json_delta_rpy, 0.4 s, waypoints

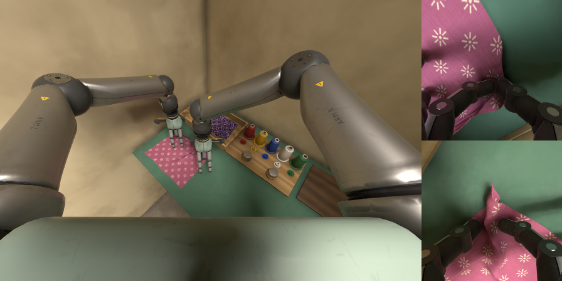R 475 36 819, 1 1 -100, -100 -9 -1, 17, tips 0 -20 145, 23 99 132, 0 14 146, -23 100 132. L 600 182 819, 0 0 -100, 100 6 0, 0, tips 0 12 144, 23 -78 145, 0 -3 143, -23 -78 145. Base. Head 0 56. Camera 125 1 1459, 56 0 -83, 0 -100 0

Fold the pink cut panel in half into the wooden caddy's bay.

{"right": {"position": {"x": 2.0, "y": -18.0, "z": 4.0}, "rotation": {"roll": 0.1, "pitch": 0.8, "yaw": 0.0}, "grip": 0.20, "thumb": {"thumb_x": 0.0, "thumb_y": -1.3, "thumb_z": -0.4}, "index": {"index_x": 0.0, "index_y": 3.5, "index_z": -2.7}, "middle": {"middle_x": 0.0, "middle_y": 6.2, "middle_z": 0.6}, "ring": {"ring_x": 0.0, "ring_y": 2.9, "ring_z": -2.1}}, "left": {"position": {"x": -0.9, "y": -0.2, "z": 0.9}, "rotation": {"roll": 0.0, "pitch": 0.3, "yaw": 0.0}, "thumb": {"thumb_x": 0.0, "thumb_y": -12.8, "thumb_z": -6.0}, "index": {"index_x": 0.0, "index_y": 0.1, "index_z": 0.1}, "middle": {"middle_x": 0.0, "middle_y": 15.7, "middle_z": -8.4}, "ring": {"ring_x": 0.0, "ring_y": -1.2, "ring_z": -1.0}}, "base": {"forward": 0.4, "left": 0.5, "turn_left": 0.0}}
